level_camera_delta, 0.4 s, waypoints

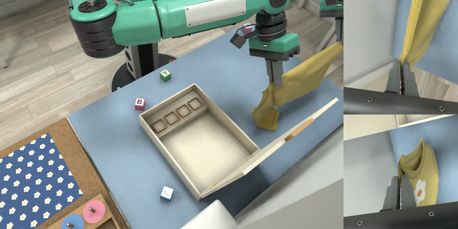R 277 481 406, 30 85 -43, -47 53 71, 4. L 515 482 568, 31 85 -44, -48 53 70, 3. Camera 1474, 1 85 53, 100 -1 0

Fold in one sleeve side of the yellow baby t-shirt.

R484529524499500499499 L484528524498500499499
